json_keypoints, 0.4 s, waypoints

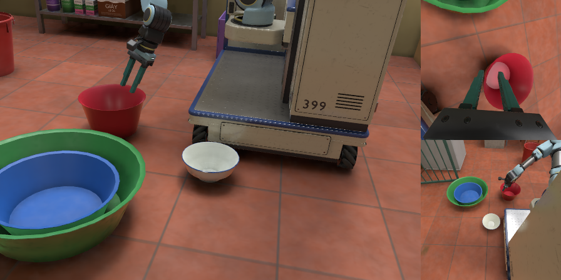R 391 -499 226, 12 -38 -92, -38 -87 32, 33. Camera 1549 -42 724, -86 -13 -49, -18 98 6
{"arm": {"points": [377.2, -453.1, 336.0, 401.5, -476.2, 217.8, 381.3, -522.1, 234.4]}}

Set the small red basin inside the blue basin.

{"arm": {"points": [356.7, -455.2, 254.2, 380.4, -477.4, 134.8, 352.3, -527.0, 153.5]}}
